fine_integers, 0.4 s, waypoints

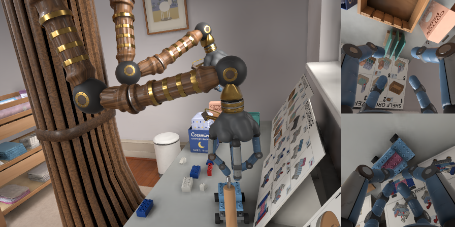R 636 -188 140, 0 0 -100, 97 23 0, 16, tips 0 -24 179, 25 0 179, 0 11 166, -26 0 179. L 499 419 266, 28 14 -95, -88 42 -20, 80, tips 0 50 179, 50 0 179, 0 -50 179, -50 0 179. Camera 752 -835 526, -40 87 -29, 92 38 -13
63642,-18793,13974,-19414,-24664,-1,1555,0,-2449,17888,2489,-23,17885,-9,1066,16568,-2554,-37,17873,49916,41932,26595,-15373,23681,-517,7963,0,4961,17858,4968,0,17868,0,-4962,17888,-4968,2,17890

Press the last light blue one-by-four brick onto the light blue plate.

63716,-19074,13886,-19410,-24669,-2,2408,0,-2454,17891,2454,-24,17871,-10,1959,17344,-2515,-38,17856,50035,41961,26634,-15358,23655,-545,7974,0,4968,17857,4978,0,17862,0,-4927,17880,-4933,2,17881
